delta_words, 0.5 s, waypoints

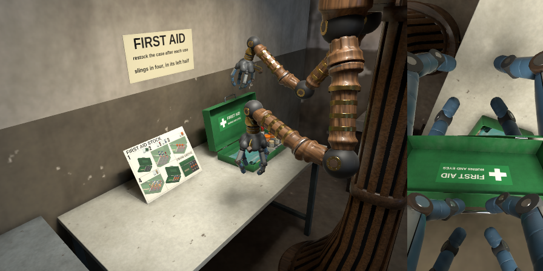R 219 429 1821, -27 94 23, -96 -25 -12, 48, tips 0 -34 179, 34 0 179, 0 34 179, -34 0 179. L 196 660 1133, 1 100 0, -88 1 -48, 80, tips 0 50 179, 50 0 179, 0 -50 179, -50 0 179. Base. Camera 1678, -2 40 92, 100 5 0

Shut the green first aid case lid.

R right 7 down 15 near 8 tipnear 2 cw 2 tipright 2 close 1t500501499i500500500m500501500r500500500 L right 0 open 1t500500500i500500500m500500500r499500500 B500500500
